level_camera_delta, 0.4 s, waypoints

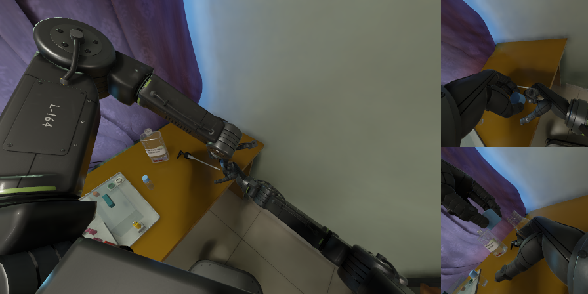R -14 527 341, -100 7 5, 5 -5 100, 29, tips 13 -12 102, 14 28 52, 4 31 57, -8 27 50, -20 33 46. L 11 457 326, 11 98 -13, 30 -16 -94, 17, tips 13 -25 104, 20 -55 105, 5 -54 105, -9 -35 48, -18 -34 43. Base. Head 14 49. Camera 1397, 0 75 66, 100 0 0

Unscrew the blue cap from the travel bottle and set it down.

R499500500500500500505t500500500i500505495m500504493r500503496l503502499 L425563508503565504486t502486496i499507498m500507498r500500500l500500500 B500500500 E499500
